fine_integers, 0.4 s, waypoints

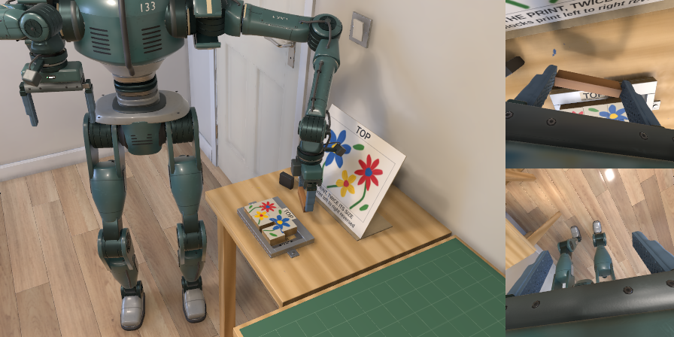R 396 -129 1147, 0 0 -100, 0 -100 0, 110. L 384 442 863, 0 1 -100, 100 -6 0, 86. Base. Camera 1357 113 1666, -80 15 -58, 16 99 3
39560,-12946,114723,-31413,8,4,11000,38379,44225,86274,-22886,-21481,-85,8583,0,0,0

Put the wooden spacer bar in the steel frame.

39572,-12936,114715,-31412,5,11,11000,44897,40392,87136,-28597,-12954,-68,7301,-11,10,0
